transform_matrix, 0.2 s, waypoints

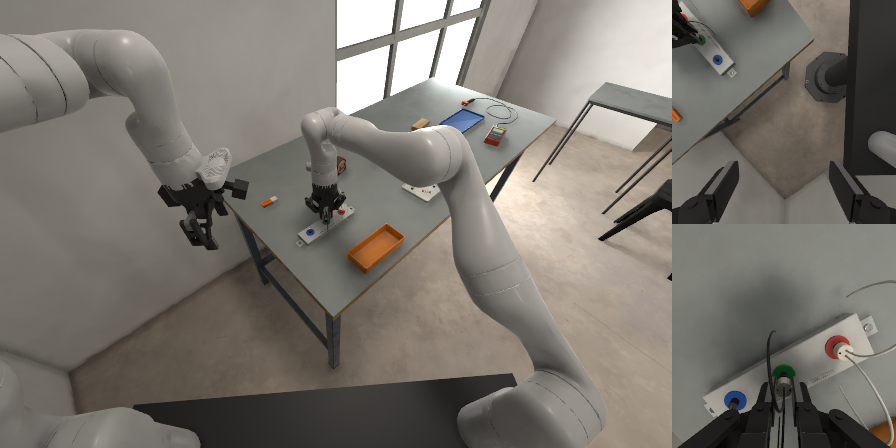R 642 -18 61, 0 0 -100, 14 -99 0, 15. L 408 213 279, 2 -6 -100, -100 3 -2, 85. Camera 22 -6 704, 66 -5 -75, -7 -100 0
right matrix: 0.990 0.144 -0.001 0.642 0.144 -0.990 -0.002 -0.018 -0.001 0.002 -1.000 0.061; gripper: 0.015
left matrix: -0.032 -0.999 0.023 0.408 -0.998 0.031 -0.059 0.213 0.059 -0.025 -0.998 0.279; gripper: 0.085

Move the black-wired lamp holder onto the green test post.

right matrix: 0.990 0.144 0.000 0.642 0.144 -0.990 -0.001 -0.018 0.000 0.001 -1.000 0.056; gripper: 0.000
